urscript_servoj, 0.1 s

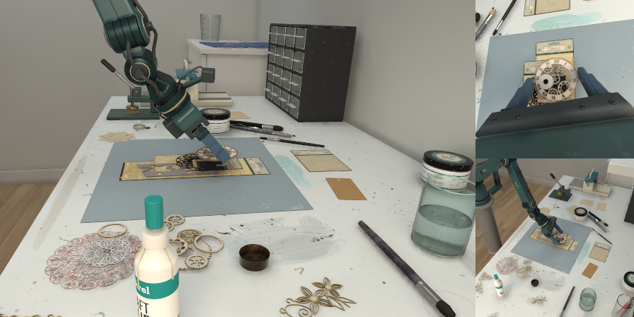R joints 7 52 111 -13 -21 -17, 565 -9 51, 64 14 -76, 18 -98 -3, 86. Camera 459 -712 296, 20 91 -35, 98 -20 4
servoj([0.1259, 0.9012, 1.9355, -0.2344, -0.3656, -0.2979])
rq_move(55)

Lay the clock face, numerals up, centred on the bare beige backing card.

servoj([0.0843, 0.9536, 1.7637, -0.1810, -0.2738, -0.2113])
rq_move(58)
